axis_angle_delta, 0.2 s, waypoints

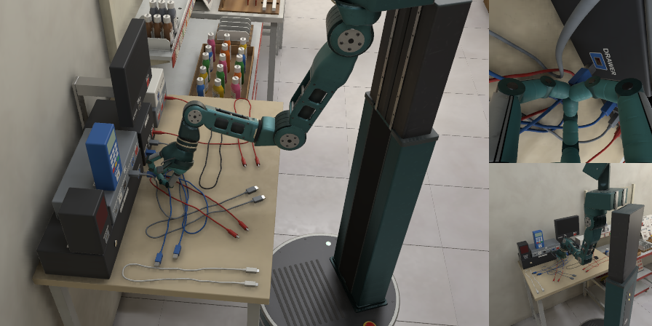R 559 -135 40, 53 -31 -79, 4 -92 39, 0, tips 0 -8 138, 6 3 134, -8 5 138. Base. Camera 654 1071 1220, -21 -69 -69, -96 28 1

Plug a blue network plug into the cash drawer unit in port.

position: 0.1 -0.1 0.0; rotation: 0.53 -0.56 -0.63 0.4; thumb: 0.0 1.2 -0.8; index: -0.6 -0.3 -0.6; middle: 1.5 -0.9 -1.2
base: 0.0 0.0 0.0
